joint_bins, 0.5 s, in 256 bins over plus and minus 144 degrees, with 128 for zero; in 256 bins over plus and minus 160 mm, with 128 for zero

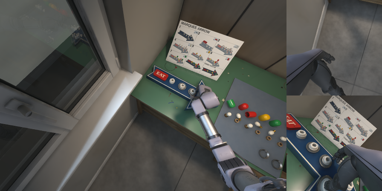R joints -6 18 85 -8 -50 45, 436 -448 889, 1 0 -100, 82 -57 0, 67, tips 15 6 124, 24 87 125, 5 88 126, -11 40 66, -27 37 59. L joints -34 0 51 6 -32 0, -167 256 660, -79 -9 -61, -61 -3 79, 96, tips 15 12 123, 26 -105 124, 5 -106 125, -16 -106 122, -40 -102 103. Torso joints 646. Base. Camera 214 -15 1733, 35 -10 -93, -27 -96 0

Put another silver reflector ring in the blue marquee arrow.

109 133 141 124 129 144 178 128 128 128 128 128 128 128 128 128 128 128 128 128 128 128 128 128 128 128 128 128 255 128 128 128 128 128 128 128 128 128 128 128 128 128 128 128 128 128 128 128
